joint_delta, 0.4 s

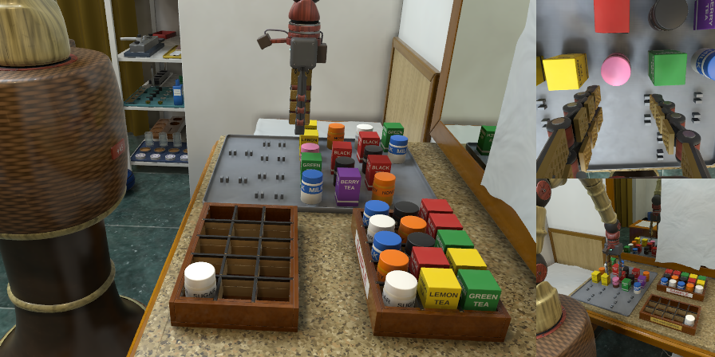R joints -8 22 36 88 -1 34 3, 591 76 128, 0 -1 -100, 10 -100 1, 55. Torso joints 266. Base. Camera 658 -889 459, -12 89 -44, 99 15 2

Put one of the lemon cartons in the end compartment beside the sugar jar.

R428544484451509520564500 B500500500
